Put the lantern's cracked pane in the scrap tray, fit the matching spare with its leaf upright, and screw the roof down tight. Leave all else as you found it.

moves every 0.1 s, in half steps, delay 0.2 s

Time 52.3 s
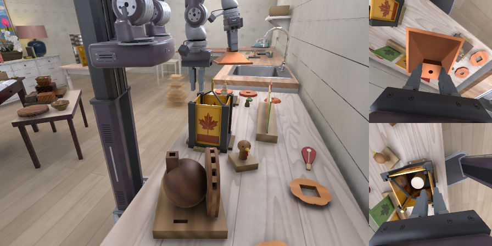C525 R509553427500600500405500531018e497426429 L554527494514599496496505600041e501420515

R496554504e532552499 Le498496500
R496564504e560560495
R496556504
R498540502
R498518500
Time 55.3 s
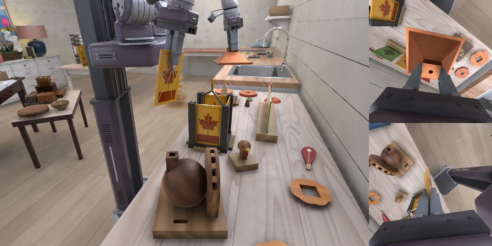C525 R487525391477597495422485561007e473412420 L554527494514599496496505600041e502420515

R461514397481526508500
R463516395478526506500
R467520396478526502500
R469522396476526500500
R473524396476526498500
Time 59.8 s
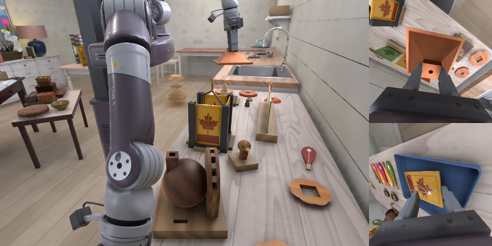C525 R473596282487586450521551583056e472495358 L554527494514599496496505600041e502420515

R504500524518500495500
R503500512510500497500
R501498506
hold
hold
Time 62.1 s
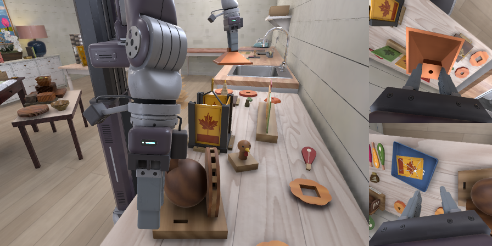C525 R489561310493596472491527596047e480450367 L554527494514599496496505600041e502420515

R558456591510472505500
R558464593510472505500
R558468593510474503497
R560474595510476503500
R562478595508476501500
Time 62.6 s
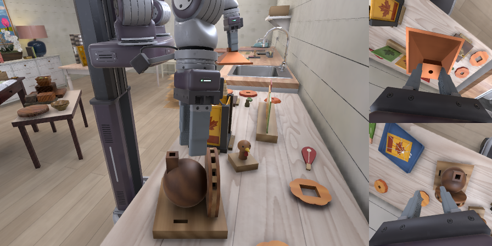C525 R505550333495598479466518592044e489436381 L554527494514599496496505600041e502420515

R560482597508476501500
R560486599508478501500
R560490599508478501500
R562494597508478501500
R562496597508480499500
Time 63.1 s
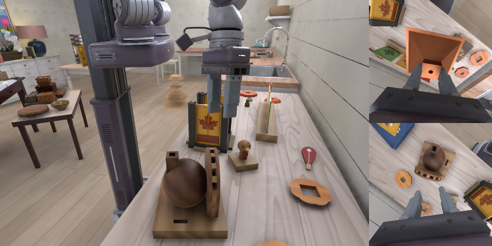C525 R520546356496598483449513585044e496430393 L554527494514599496496505600041e502420515

R560498599508480499497
R560502599508480499497
R560504599506482499500
R560506599506482499500
R562508599506482499500
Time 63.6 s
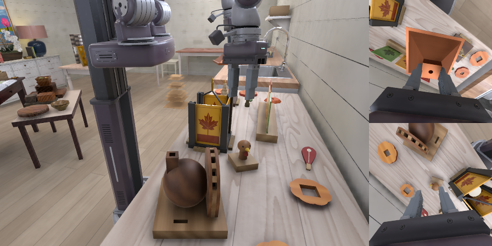C525 R538546384498599488433508574041e507428409 L554527494514599496496505600041e502420515

R562510597506482498500
R560512597506482498500
R560514597506484498500
R560514599506484498497
R560514597506484498500
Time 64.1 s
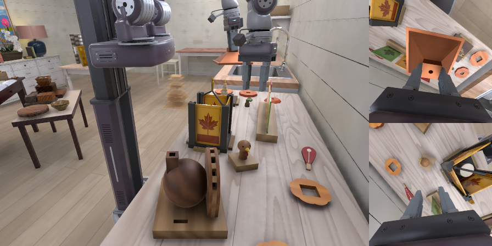C525 R555549409500600491422505562041e517433423 L554527494514599496496505600041e501419515

R560514597506484498500
R560514597506484498500
R560514597504482498500
R558514597504482498500
R560514597506484498500
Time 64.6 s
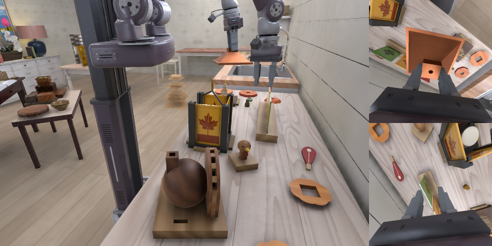C525 R571553435502600495413504550038e525441437 L554527494514599496496505600041e501419515

R558514595506484498500
R556512590504484498500
R542510571504488498500
R528506550504492498500
R514502527
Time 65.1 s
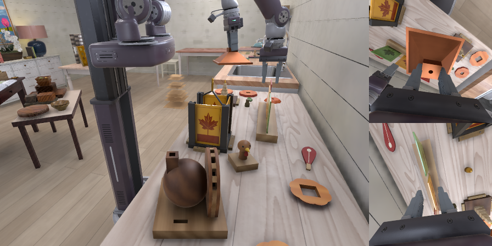C525 R586557458503600498407503538038e531454449 L554527494514599496496505600041e501419515

R503500510
hold
hold
hold
hold
R498500498
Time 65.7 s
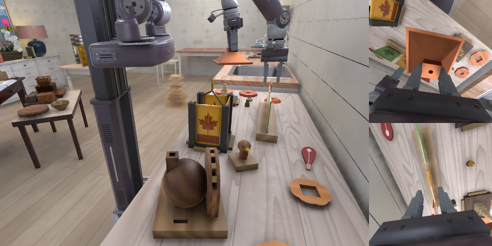C525 R588558462504600499407504536038e532456451 L554527494514599496496505600041e501419515

hold
R498500498
R498498498
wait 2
R498514502500498500500
R498534504500496502500
R497552506500496502500
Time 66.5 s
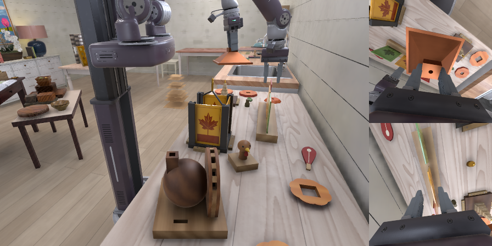C525 R588558461504600499407504536038e533457451 L554527494514599496496505600041e501419515

R496558504500496500500
R498550502
R498536500
L496496500
R498502500
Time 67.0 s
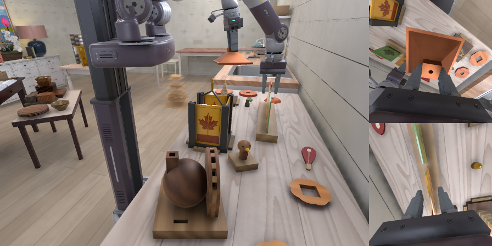C525 R588572462502600499406503533038e535468452 L554527494514599496496505600041e501419515

hold
R498498500500500500462
hold
hold
hold
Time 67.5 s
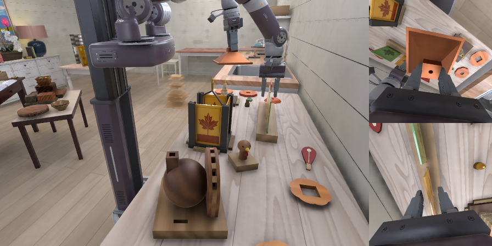C525 R588573463503600499406503533029e535468452 L554527494514599496496505600041e501419515

R498494498
R498474498
R496448500
R490424499502502500500
R479412494502502502500
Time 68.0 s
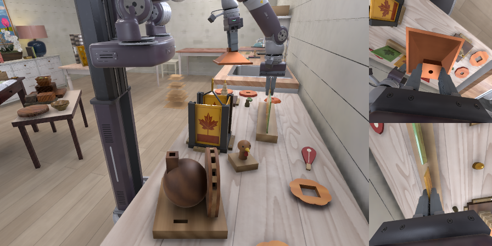C525 R588568462503600499406503533007e534464452 L554527494514599496496505600041e501419515

R461408485504506504500
R440412477506512505500
R429416472506514505500
R425416470506512505500
R423420470507512507500
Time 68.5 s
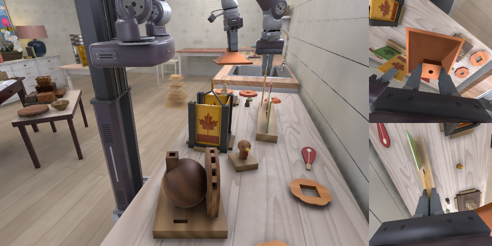C525 R577545458501600504409499541007e524441447 L554527494514599496496505600041e501419515

R423422470507512507500
R421422468506512505500
R417426467506510505500
R415430465505508508500
R413434465504506506500
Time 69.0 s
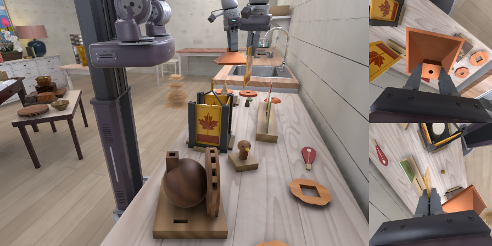C525 R556524450497599510414492550007e505421439 L554527494514599496496505600041e501419515

R411442463502506506500
R406450462
R402464460
R398480458498494500500
R400508456494486499500
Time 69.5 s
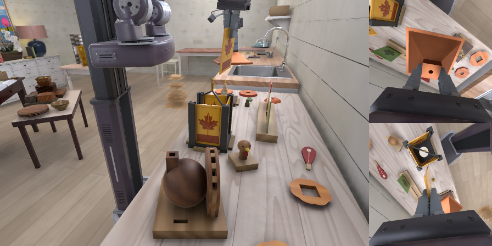C525 R533510439495599513416489553007e481409434 L554527494514599496496505600041e502419515

R408534460492482497500
R425560466488478495500
R441574471485474493500
R460566481488476495500
R475546490492484497500
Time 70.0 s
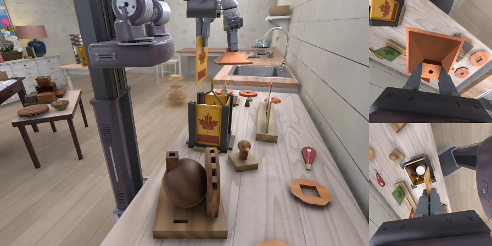C525 R511522429499600504408497538007e470409433 L554527494514599496496505600041e502420515

R486524495496492498500
hold
hold
hold
R500500502
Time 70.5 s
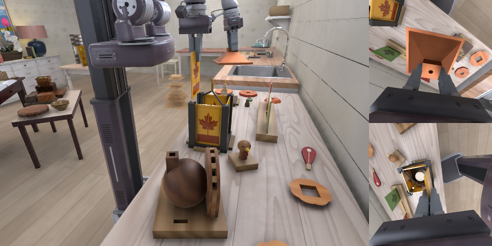C525 R508528428500600500405500531007e473410433 L554527494514599496496505600041e502420515

R502504504500500498500
R502508504
R500508502
R498508502
R498508502
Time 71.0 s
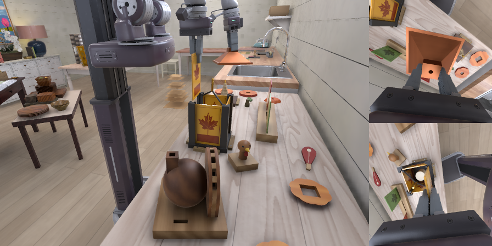C525 R509530428501600500405500531007e476411432 L554527494514599496496505600041e502420515

R498508500
R498508500
R498510502
R498508502
R498508502
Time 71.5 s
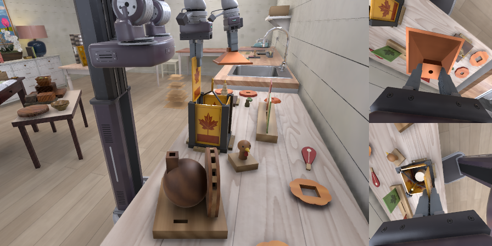C525 R509533428501600500405501531007e479412432 L554527494514599496496505600041e502420515

R496506502
hold
hold
R498498500
hold
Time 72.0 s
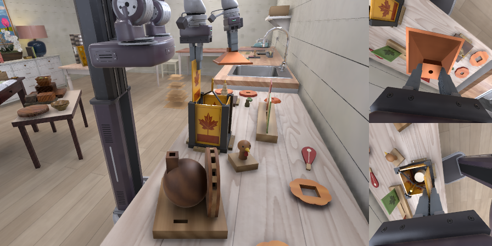C525 R508535428501600500405501531007e481413432 L554527494514599496496505600041e502420515

R498506500
R498524502
R498546502e542534495 Le498498500
R500568500
R498582500
